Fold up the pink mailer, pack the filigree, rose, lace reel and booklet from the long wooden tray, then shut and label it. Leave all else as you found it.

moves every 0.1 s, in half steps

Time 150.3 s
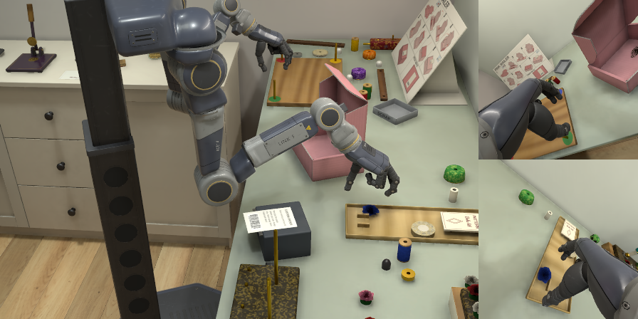C532 R572723566500600500597500477094t514490624i522604625m506594626r490541566l479539559e478705554 L522700700514599499401514505050t515486624i524421625m506421626r490460566l478461560e455704662

Rt502496499m501519500
hold
Rt500504501i500498500m500495500
Rt500513501i500491500m500488500
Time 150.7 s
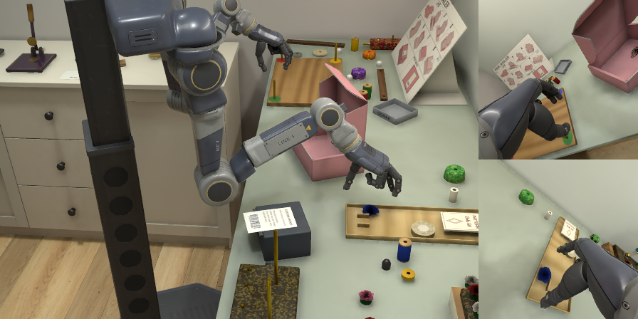C532 R572723566500600500597500477096t515490624i523599626m506602625r490541566l479539559e478705554 L522700700514599499401514505050t515486624i524421625m506421626r490460566l478461560e455704662

Rt500516501m500488500
Rt500513500m500488500
Rt500511500i500494499m500488500
Ri500490499m500490500
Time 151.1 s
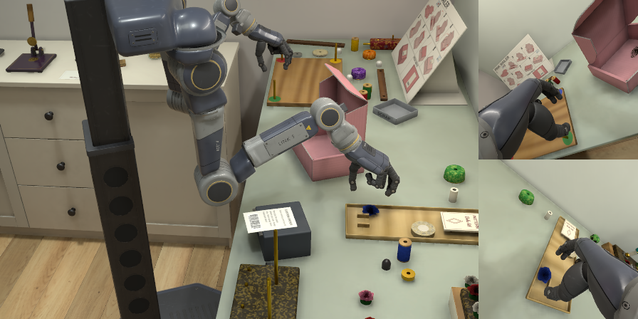C532 R572723566500600500597500477066t515507624i523590626m506586625r490541566l479539559e478705554 L522700700514599499401514505050t515486624i524421625m506421626r490460566l478461560e455704662

Rt500506500m500495500
Rt500504500i500501500m500499500
Rt500509499i500501500m500496499r500500498l500500498
Rt500501500i500498500m500499500r500499500l499500500
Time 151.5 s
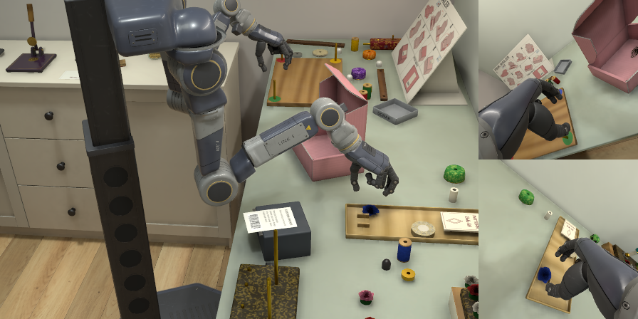C532 R572723566500600500597500477057t515513624i523586625m506583625r490541565l479539559e478705554 L522700700514599499401514505050t515486624i524421625m506421626r490460566l478461560e455704662

R498506500t500504500i500493500m500497500r500500499l500500499
R500536500t500496500i500498500m500501500r500500501l500500501
R502564500m500501500r500500501
R500564500
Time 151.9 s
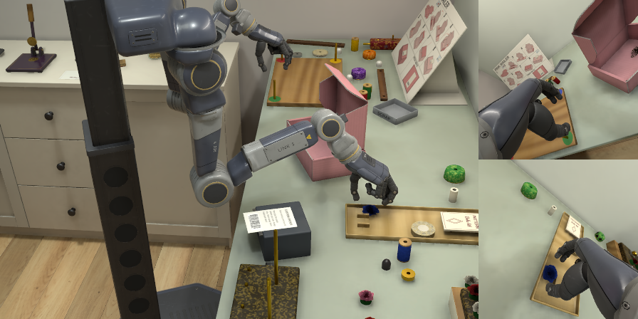C532 R572733566499600500597501477055t515512624i523582625m506582625r490540566l478539559e475705553 L522700700514599499401514505050t515486624i524421625m506421626r490460566l478461560e455704662

R500546500
R498522498
R498506498
hold
Rt500505500i500496500m500496500
